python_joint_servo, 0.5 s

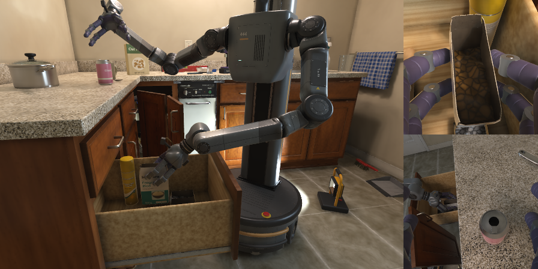R joints -10 64 54 88 -71 99 -130, 505 -549 706, 59 58 -57, 62 -77 -15, 151, tips 22 -87 176, 22 87 176, -22 87 176, -22 -87 176. L joints 32 18 -62 76 -135 33 -101, 611 -188 150, 42 -60 -68, -82 -57 0, 43, tips 22 29 175, 22 -33 176, -22 -30 175, -22 33 176. Torso joints 520. Camera 1150 447 610, -77 -55 -33, -58 81 0
right.servo_j([-0.178, 1.125, 0.950, 1.538, -1.245, 1.725, -2.274])
right.gripper.move(0.151)
right.move_thumb(0.022, -0.087, 0.176)
right.move_index(0.022, 0.087, 0.176)
right.move_middle(-0.022, 0.087, 0.176)
right.move_ring(-0.022, -0.087, 0.176)
left.servo_j([0.553, 0.314, -1.079, 1.335, -2.360, 0.577, -1.768])
left.gripper.move(0.043)
left.move_thumb(0.022, 0.029, 0.175)
left.move_index(0.022, -0.033, 0.176)
left.move_middle(-0.022, -0.030, 0.175)
left.move_ring(-0.022, 0.033, 0.176)
torso.move(0.520)

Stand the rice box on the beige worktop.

right.servo_j([-0.179, 1.121, 0.952, 1.542, -1.247, 1.726, -2.273])
left.servo_j([0.620, 0.382, -0.999, 1.606, -2.386, 0.831, -1.632])
left.gripper.move(0.028)
left.move_thumb(0.022, 0.020, 0.173)
left.move_index(0.022, -0.017, 0.171)
left.move_middle(-0.022, -0.017, 0.171)
left.move_ring(-0.022, 0.018, 0.171)
